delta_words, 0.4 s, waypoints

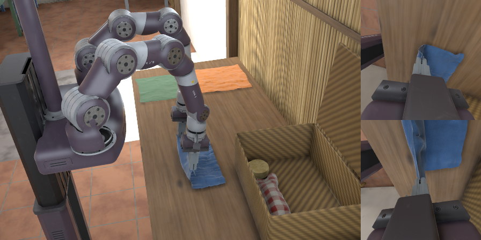R -22 900 1073, -14 98 -10, 97 16 17, 2. L -68 920 1313, -18 98 -4, 97 19 17, 2. Base. Camera 1011, -4 54 84, 100 8 0

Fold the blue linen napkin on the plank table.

R right 17 down 10 away 2 tipaway 5 tipright 6 close 1 L right 13 down 7 away 4 tipaway 2 tipright 8 close 1 B500500500
